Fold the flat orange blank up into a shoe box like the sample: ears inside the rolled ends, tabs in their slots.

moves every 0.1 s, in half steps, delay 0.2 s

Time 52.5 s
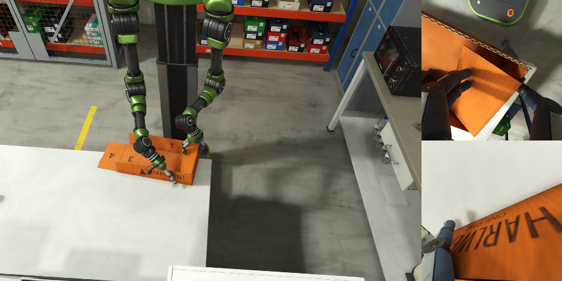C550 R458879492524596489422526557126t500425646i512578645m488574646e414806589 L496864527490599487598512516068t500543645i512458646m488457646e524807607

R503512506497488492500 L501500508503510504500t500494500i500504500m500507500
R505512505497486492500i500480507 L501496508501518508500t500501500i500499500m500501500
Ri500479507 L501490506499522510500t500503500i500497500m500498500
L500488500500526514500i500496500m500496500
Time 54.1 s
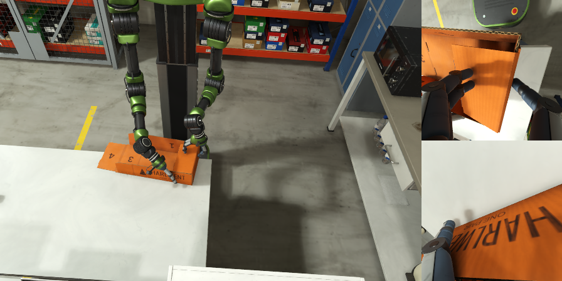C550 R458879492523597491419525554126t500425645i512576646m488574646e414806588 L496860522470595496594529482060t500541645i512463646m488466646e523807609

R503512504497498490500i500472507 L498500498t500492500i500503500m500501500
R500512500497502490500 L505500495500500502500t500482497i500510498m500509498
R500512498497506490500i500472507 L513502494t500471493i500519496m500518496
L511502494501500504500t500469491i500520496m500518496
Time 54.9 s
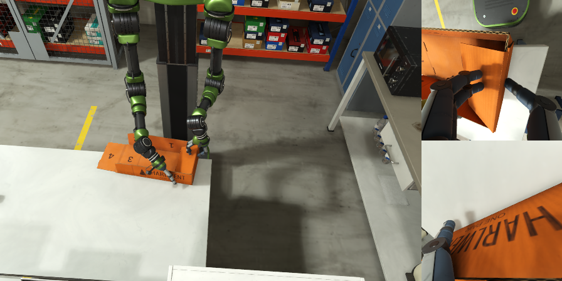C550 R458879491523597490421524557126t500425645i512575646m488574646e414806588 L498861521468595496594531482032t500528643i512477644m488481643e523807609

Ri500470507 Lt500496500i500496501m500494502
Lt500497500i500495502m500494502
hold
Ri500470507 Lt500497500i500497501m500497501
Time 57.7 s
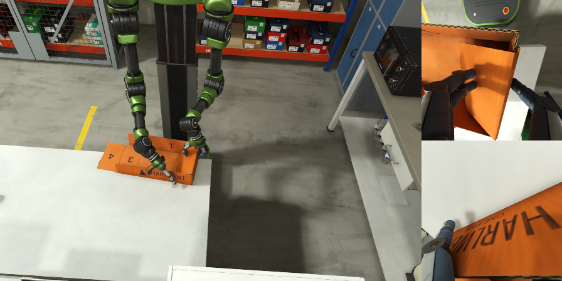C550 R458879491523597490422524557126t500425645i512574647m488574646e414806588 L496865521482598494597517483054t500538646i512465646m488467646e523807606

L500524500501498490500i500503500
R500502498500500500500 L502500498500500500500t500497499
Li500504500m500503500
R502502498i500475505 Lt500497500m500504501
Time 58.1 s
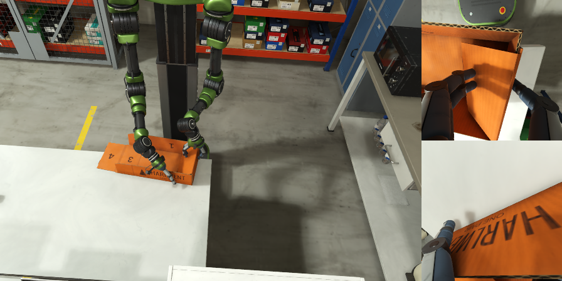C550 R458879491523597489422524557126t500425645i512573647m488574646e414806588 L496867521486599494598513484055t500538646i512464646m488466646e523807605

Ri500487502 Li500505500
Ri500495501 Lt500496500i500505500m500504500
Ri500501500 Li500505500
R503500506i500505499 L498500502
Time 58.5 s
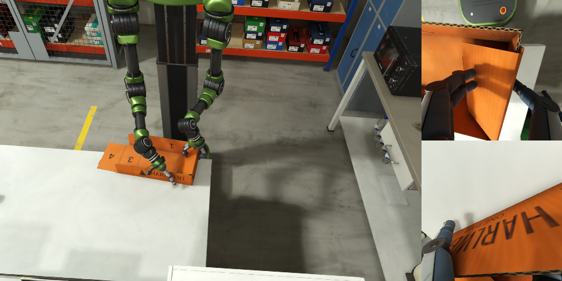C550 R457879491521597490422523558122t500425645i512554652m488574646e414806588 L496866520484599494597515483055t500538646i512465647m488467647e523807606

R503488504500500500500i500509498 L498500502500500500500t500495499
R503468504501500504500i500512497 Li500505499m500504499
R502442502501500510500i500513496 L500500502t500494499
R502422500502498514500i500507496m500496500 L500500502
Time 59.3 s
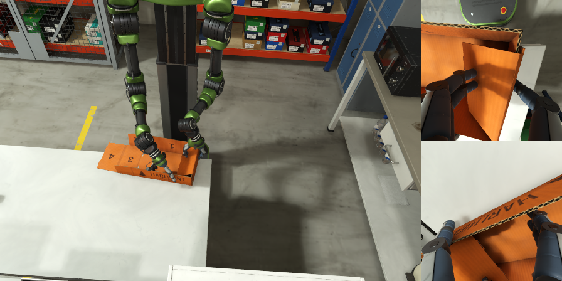C550 R458867490514599492419516556123t500425645i512564647m488566647e415806588 L496866521484598494597515483054t500538645i512466647m488468646e523807606

R530440496509436519500t500508503i500497501m500496501
R532460495506428515500t500502500i500499500m500499500 Lt500492500i500505499
R532480497503424510500t500509500i500497500m500497500
R532490497501422504500t500508498i500497499m500497499
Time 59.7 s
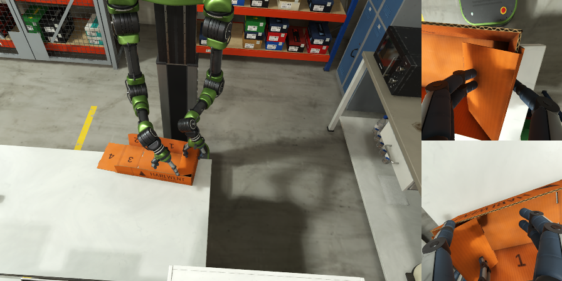C550 R462855490503600498406504533111t500428647i512556647m488556647e419803578 L496866520484599494597515483054t500538645i512466647m488468646e523807606

R530496498500422502500t500509499i500497500m500497500
R530498498500422500500t500510499i500498500
R528500498500424502500t500506501i500497500m500497500
R528500498500424500500t500515502i500487500m500487500 Lt500493499
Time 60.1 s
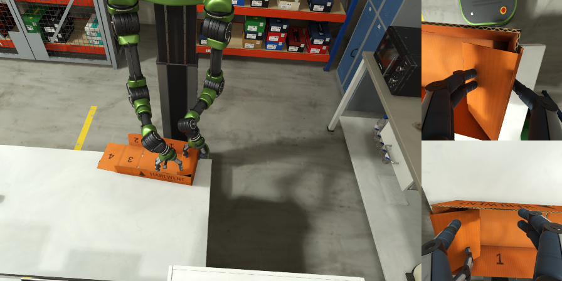C550 R467853489500600500400500490098t500438646i512553647m488553647e423799569 L496866520484599494597515483053t500537646i512466646m488468646e523807606

R526500498500424500500t500504500i500500499m500500499
R524502499502426500500i500503500m500503500
R520502497500438500500
R516500498500452500500t500499499 Lt500493498i500506499
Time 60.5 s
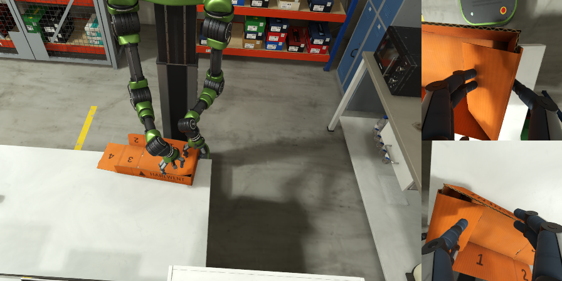C550 R471853488500600500414500450082t500449647i512547647m488547647e427794560 L496866520484599494597515483053t500537646i512466646m488468646e523807606

R508500501500470500500
hold
hold
Lm500504499
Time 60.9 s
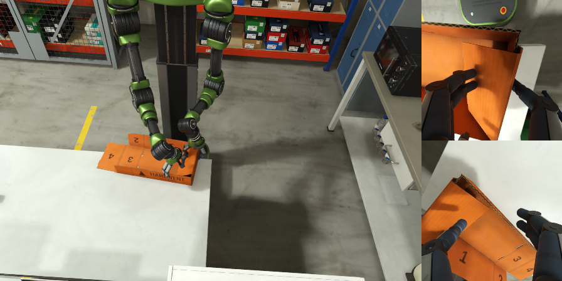C550 R474854488500600500430500429088t500447645i512551647m488552647e430791556 L496866520484598494597515483052t500536645i512466646m488468646e523807606

hold
hold
R498514502502500498500
R499530504503500495500 Lm500504500
R497542508505502493500
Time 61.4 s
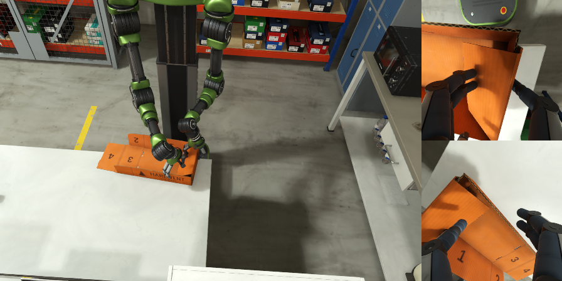C550 R474854488500600500431500428088t500447645i512551647m488552647e430791556 L496866520484598494597515483052t500536645i512466646m488468646e523807606

R500544512507502493500 Lt500494500
R501538518
R503532522503500495500
R503524522
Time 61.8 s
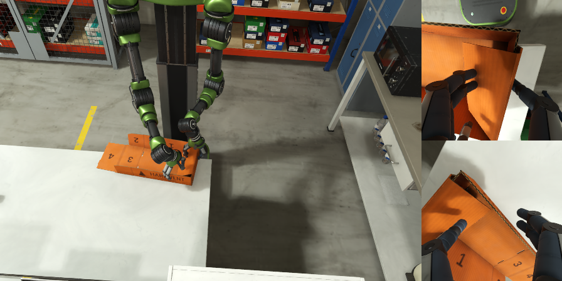C550 R474860489503600503430505429088t500447645i512551647m488552647e430790554 L496866520484598494597515483052t500536645i512466646m488468647e523807606

R503520520502500498500
R503516518
R500512516
R500512514
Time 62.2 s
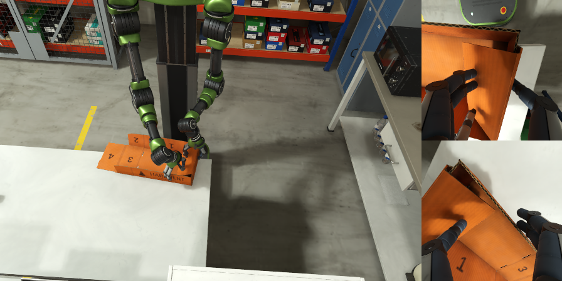C550 R475864492505600505430507429088t500447645i512551647m488553647e430791556 L496866520484599494597515483052t500536646i512466646m488468647e523807606

R500510512 Lm500504499
R501508510m500497500 Lt500495499
hold
Rm500496500 Li500503500
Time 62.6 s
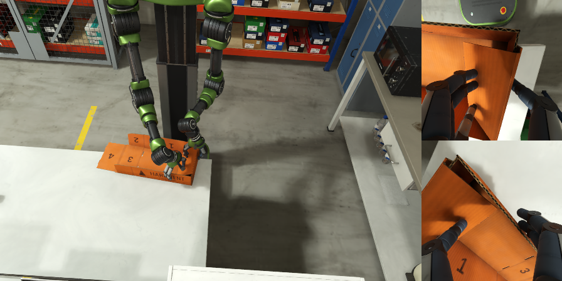C550 R475866494505600505430507428088t500448645i512551647m488554646e429792557 L496866520484599494597515483050t500536646i512468646m488470646e523807606

Li500502500m500501500
Rt500498501 Lt500496499
Rm500495501 Li500501500
Rt500497501 Lm500499500
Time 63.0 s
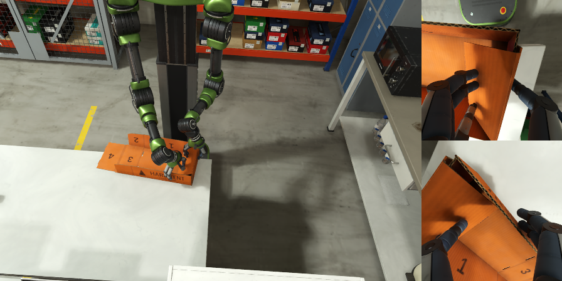C550 R475866494505600505431508428087t500448646i512551647m488554646e429792557 L496866521484599494597515483049t500536645i512469646m488470646e523807606

Rt500497500 Li500500499
L498494502501500504500t500499499i500496500m500493500
Rt500497499m500495500 L498488502502502514500t500499500i500495501
Rt500497499 L501482504505504523500t500502500i500492501m500491501
L501476504508504527500t500502500
R501504504 L501474506508508527500t500505500i500493500m500494500
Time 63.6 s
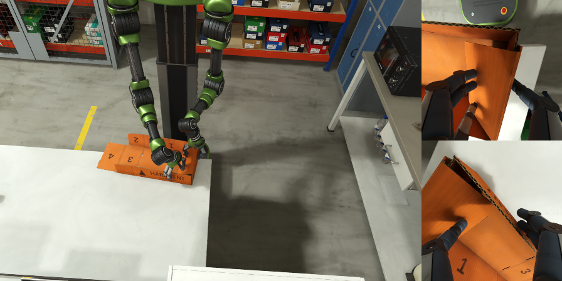C550 R475866494505600505431508428088t500447646i512551647m488552647e429792557 L496866521480598495597519483055t500537645i512465646m488465646e523807607

L499472508508512527500t500504500m500496500
L500474512507516523500t500506500i500494500m500495500
L498476514507520517500t500505500i500496500m500496500
Rm500498501 L499480518505528507500t500507500i500495500m500494500
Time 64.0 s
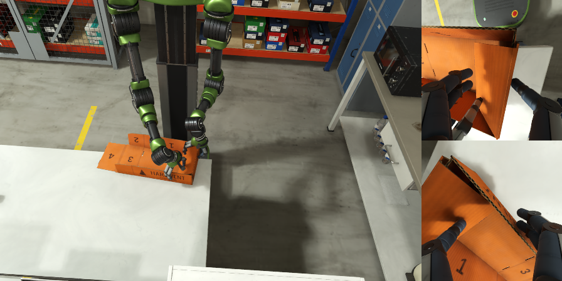C550 R475866494505600505431508428089t500446645i512551647m488551646e429792557 L496862522465594501592534480068t500543645i512458647m488458647e523807608

Rt500500501 L499486522502538500500m500496500
L500490526499548494500t500505500i500495500m500494500
Rm500499501 L500494528497554490500t500502500i500496500m500496500
Rt500501500m500499500 L502496530494560489500
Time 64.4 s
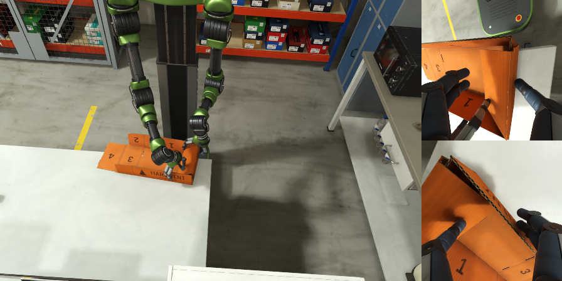C550 R475866494505600505431508428089t500445645i512551647m488551647e429792557 L496859524462592509586539466081t500551645i512453647m488453647e523807609

Rt500501500 L504498530494562489500i500498500
Rt500503500i500498500m500498500 L508500527495564491500t500501500m500499500
Rt500508500i500494500m500494500 L512500525495564493500
Rt500511500i500492500m500492500 L513504522493558493500
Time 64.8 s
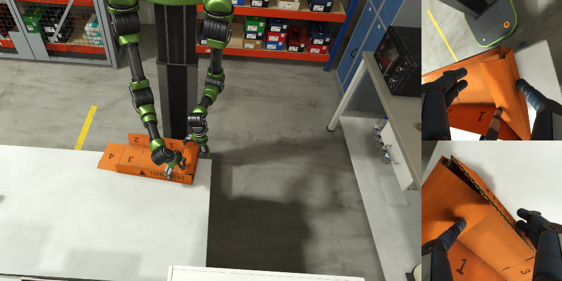C550 R475866494506600506431508428089t500446645i512551647m488551647e429792557 L496858529472594518572533439087t500553645i512449647m488449647e524807613

Rt500507501i500496500m500495500 L513508520486552490500t500498501
Rt500505500i500495500m500492500 L511514517478538487500
Rt500503500 L504520516469524482500t500497501
Rt500502500m500494500 L498524514463510481500
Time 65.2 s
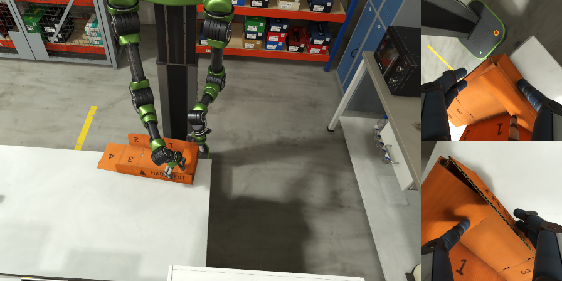C550 R475867494505600505431508428076t500454646i512545647m488549647e429792557 L499859532484596521550526418088t500555645i512449647m488449647e527806618

Rt500499500i500499500 L496526511463502479500
Ri500501500m500496500 L492524503467496485500t500499500
Rm500497500 L489514496480488491500t500494500i500504500m500505500
Rt500498500 L489506492492486497500t500489500i500508500m500508500
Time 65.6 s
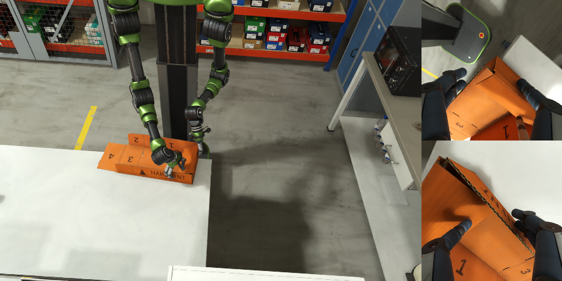C550 R475867494505600505431507428072t500456646i512542647m488547647e429792557 L499863534495600503546505411088t500553646i512449647m488447647e533804625

Ri500501500 L491500493t500489500i500509500m500510500
L493500497500494500500i500507500
Ri500501500 Lm500508500
Lt500498500i500501500m500506500
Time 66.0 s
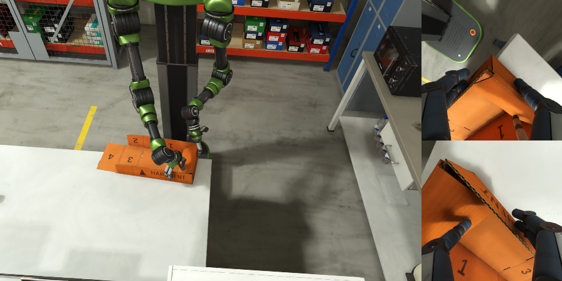C550 R475867494505600505431507428074t500455646i512543647m488548647e429792557 L498864532498600497552498414076t500547646i512456647m488451647e534804624

Lt500499500i500499500m500504500
Lt500500499i500498500m500503500
R500502502
R500508502498500500500t500498500 L500498500t500501500i500498500m500502500
R500512502
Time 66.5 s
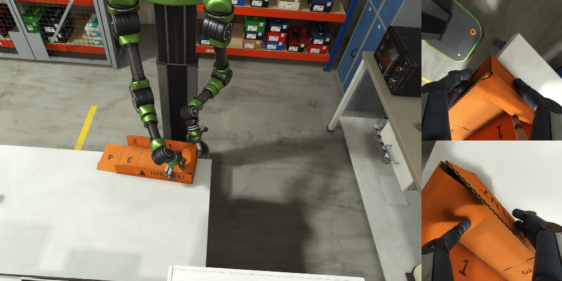C550 R475867494505600505430507428074t500454646i512544647m488548647e429792557 L498864533498600497552498415075t500547645i512457647m488452646e534804624

R503514504498500502500t500499500
R503514504498502502500m500498500 Li500499500
R504512501498502502500
R504514501
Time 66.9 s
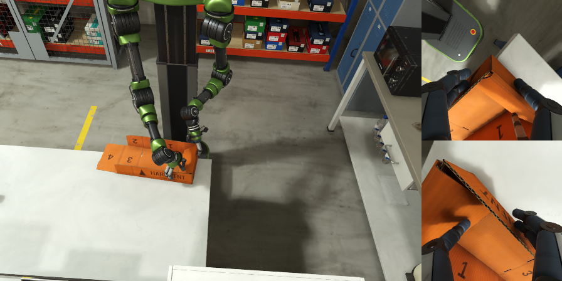C550 R475869494504600504431506428075t500453645i512544647m488547647e430792557 L498864532498600497552498415077t500548645i512456647m488452646e534804624

R506512501498502502500 Li500499500
R506512501 Lm500502500
R508512501496504503500
R508512501
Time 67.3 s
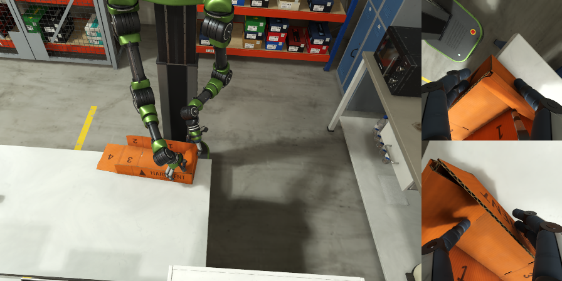C550 R476871494503600504430505429075t500453645i512544647m488547647e431791556 L498864532498600497552498415077t500548645i512456647m488452646e534804624

R508512501
R508510501498502500500
R510510501498502502500
R510510501498504502500
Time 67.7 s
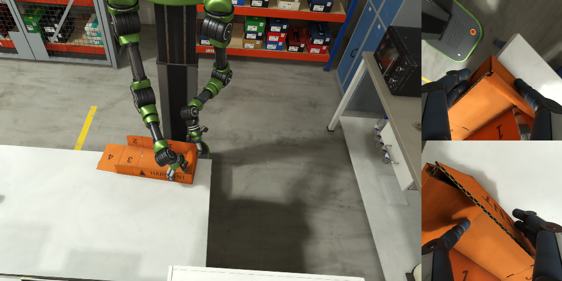C550 R477873494502600502429503430076t500453645i512544647m488548646e432791556 L498864532498600497552498415077t500548645i512455647m488452646e534804624

R510508501
R510508499498504500500
R512508498498504500500
R512508498496504503500
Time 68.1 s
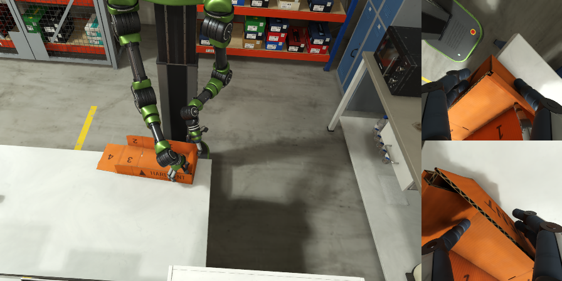C550 R479874493501600502428502431075t500453645i512544647m488548646e433790555 L498864532498600497552498415077t500548645i512455647m488452646e534804624

R512508498
hold
hold
hold
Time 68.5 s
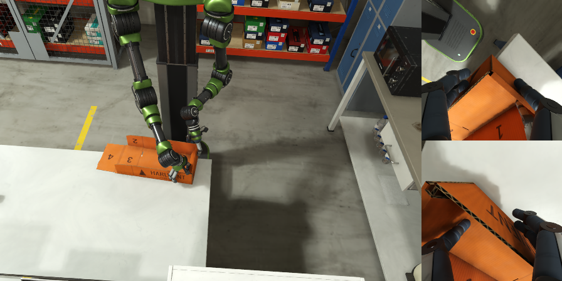C550 R481876493500600501427500432075t500453645i512544647m488547646e434789554 L498864532498600497552498415077t500548645i512455647m488452646e534804624

hold
L498496502502504502500m500501500
L499494504507508503500m500499500
L501492506509512505500t500502500i500498500m500498500
L501490506511514506500t500501500i500499500m500499500
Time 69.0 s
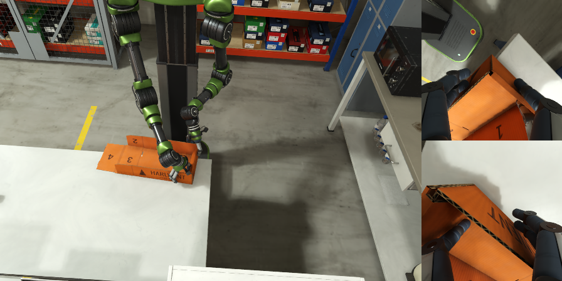C550 R481876493500600500427500432075t500453645i512544647m488547646e434788554 L498864532498600497551499414078t500548646i512455647m488452646e534804624

R500500502 L501488506513514506500t500502500i500498500m500499500
L501486506517512508500t500502500i500497500m500498500
L500480502526508512500t500506500i500492500m500494500
L501474496535502517500t500504500i500494500m500497500
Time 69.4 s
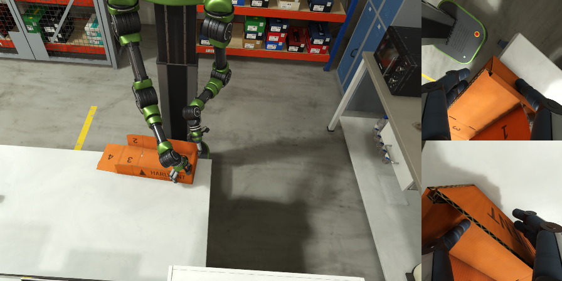C550 R481876493500600500427500432075t500453645i512544647m488546646e434788554 L499863533495600504545506411082t500551646i512454647m488450646e532804624

L498476488533490519500m500499500
L494482487527478516500
L490492485516462512500t500492500i500506500m500506500
L486496486507450507500t500482500i500513500m500513500
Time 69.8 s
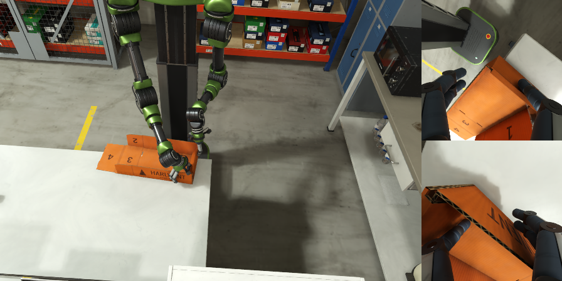C550 R481876493500600500427500432075t500453645i512544647m488546646e434788554 L499859533485597521544525414091t500556646i512448647m488447647e526806617

L486498484503444504500t500473498i500520499m500520500
L487498482500440500500t500475498i500518499m500518500
L489500479498440500500t500506500i500495500m500496500
L491500477498438500500t500510501i500494500m500495500
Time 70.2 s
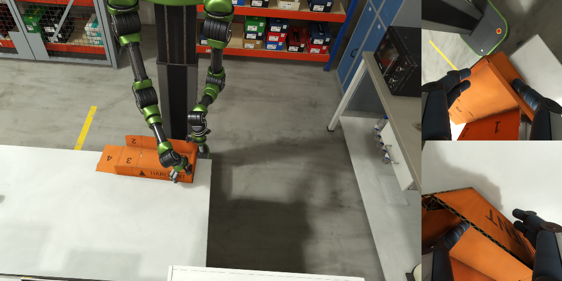C550 R481876493500600500427500432074t500453645i512544647m488546647e434789554 L497859530475595521564532430057t500537645i512463647m488462647e525807613

L493504479498442498500t500516501i500491500m500492500
L495506482498448498500t500503500i500499500m500499500
L498510484497454492500t500499500
L498514488494460489500t500496500i500503500m500504500
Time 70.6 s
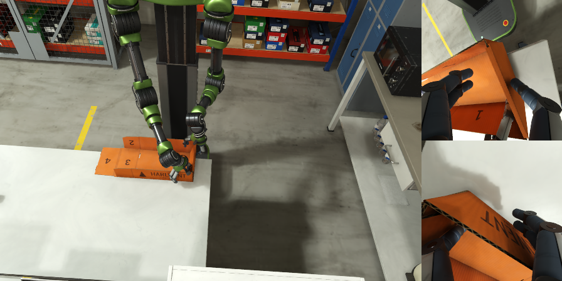C550 R481876493500600500427500432074t500454645i512544647m488546647e434788554 L495859526470595511584531455069t500545646i512459647m488459647e524807610

L499520490493464483500t500495500i500503500
L499524492495470481500t500497500m500502500
L501532492495474477500t500487498i500510499m500509499
L501538494494478475500t500495500i500505500m500505500
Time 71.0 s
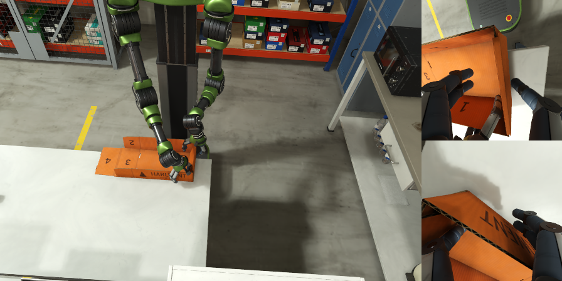C550 R481876493500600500427500432074t500454645i512544647m488546647e434788554 L495862524475597501593525474063t500541646i512461647m488461647e523807608

L502548498494484475500t500496500i500504500m500504500
L504552499496490474500t500494499i500505499m500505499
L504558499497494476500t500498500i500502500m500502500
L504558499497498480500t500492498i500506499m500506499
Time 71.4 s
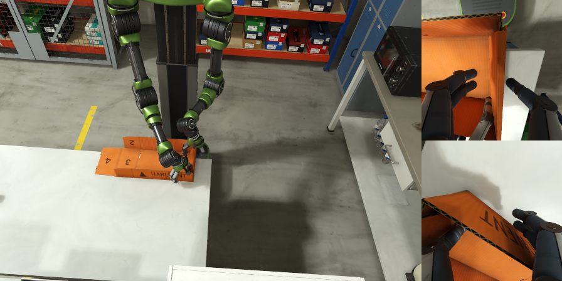C550 R481876493500600500427500432074t500454645i512544647m488546647e434789554 L496868522489599497598511485050t500534645i512467646m488467647e522807604

L502556502498498486500t500501501i500500501m500500501
L500546502499500490500
L500530502
L500516502m500499500
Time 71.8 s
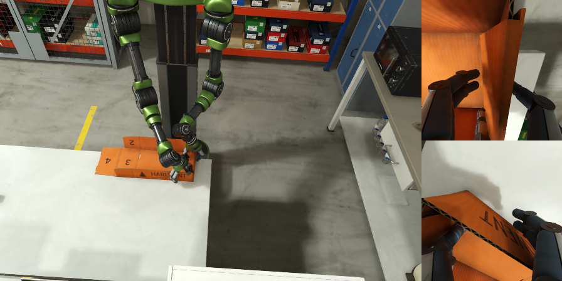C550 R481876493500600500427500432074t500454645i512544647m488546647e434789554 L497878522499600495599500487042t500530645i512470646m488470646e521807601

hold
hold
hold
hold
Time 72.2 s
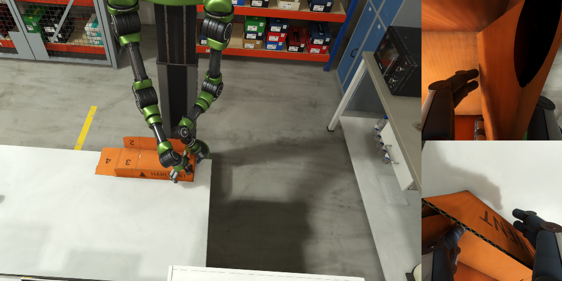C550 R481876493500600500427500432074t500454645i512544647m488546647e434789554 L497881522501600495599498487045t500532646i512469647m488469647e520807601

hold
L501498504
L503496504
hold
L501498504
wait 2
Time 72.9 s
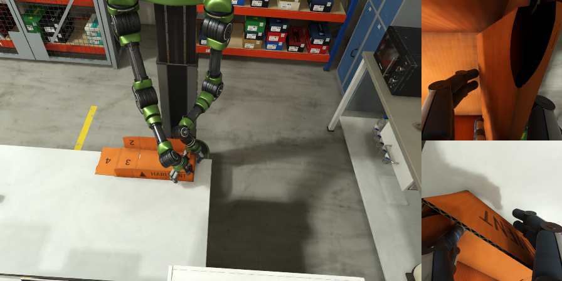C550 R481876493500600500427500432074t500454645i512544647m488546647e434789554 L497881522501600495599498487045t500532646i512469647m488469647e521807601

hold
R490498501i500501500
R482498503498502502500t500493501i500507501m500505501
R476498501496502503500t500484502i500519502m500518502
R472498502t500474500i500523501m500522501 Lt500495500m500504500
R472496502495500505500i500522498m500523498 L500498502500498500500m500505500
